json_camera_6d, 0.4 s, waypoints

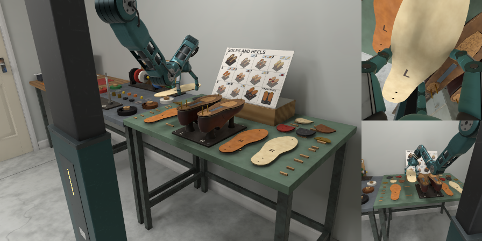R 11 -161 1436, 5 94 35, 66 23 -72, 116, tips 0 -75 152, 62 36 152, -45 26 152. Base. Camera 553, -6 -93 -35
{"arm": {"position": [0.011, -0.161, 1.436], "rotation": [0.750, -0.266, 0.605, 0.659, 0.228, -0.716], "gripper": 0.116, "thumb": [0.000, -0.075, 0.152], "index": [0.062, 0.036, 0.152], "middle": [-0.045, 0.026, 0.152]}, "base": [0.000, 0.000, 0.000]}

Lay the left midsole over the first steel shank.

{"arm": {"position": [0.051, -0.156, 1.417], "rotation": [0.756, -0.272, 0.596, 0.652, 0.229, -0.723], "gripper": 0.101, "thumb": [0.000, -0.067, 0.153], "index": [0.055, 0.035, 0.154], "middle": [-0.039, 0.023, 0.152]}, "base": [0.000, 0.000, 0.000]}
